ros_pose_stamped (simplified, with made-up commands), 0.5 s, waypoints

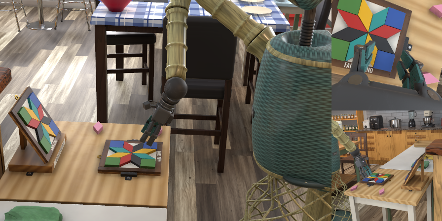R 591 -60 69, 45 1 -90, 3 -100 0, 66. Camera 441 1729 1021, 4 -90 -42, -100 -6 3
pose: {position: {x: 0.5914, y: -0.0603, z: 0.0693}, orientation: {x: -0.973, y: -0.014, z: -0.229, w: 0.002}}
gripper: {position: 0.0662}

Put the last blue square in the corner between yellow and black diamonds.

pose: {position: {x: 0.6021, y: -0.0146, z: 0.1608}, orientation: {x: -0.975, y: -0.014, z: -0.222, w: 0.004}}
gripper: {position: 0.1120}
